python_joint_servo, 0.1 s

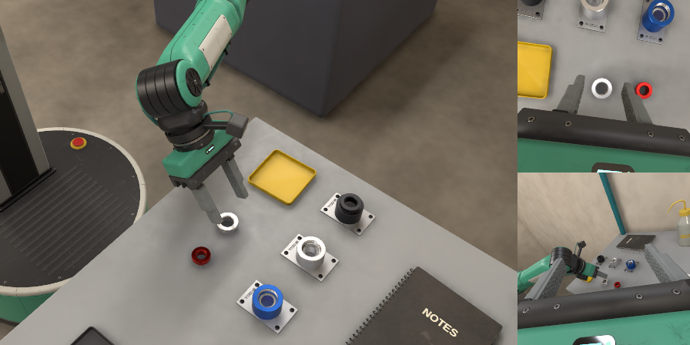R joints 18 40 17 123 -95 60 -5, 569 -324 318, 74 67 -7, 64 -73 -22, 110. L joints 65 8 -68 81 -146 90 63, 711 -35 61, 50 2 -87, 1 -100 -1, 52. Torso joints 623. Camera 1087 -478 845, -37 51 -77, 78 62 4
right.servo_j([0.308, 0.694, 0.291, 2.154, -1.662, 1.056, -0.092])
right.gripper.move(0.110)
left.servo_j([1.133, 0.132, -1.180, 1.411, -2.540, 1.571, 1.091])
left.gripper.move(0.052)
torso.move(0.623)

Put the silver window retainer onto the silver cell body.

right.servo_j([0.309, 0.695, 0.292, 2.154, -1.661, 1.056, -0.092])
left.servo_j([1.133, 0.134, -1.182, 1.413, -2.537, 1.567, 1.093])
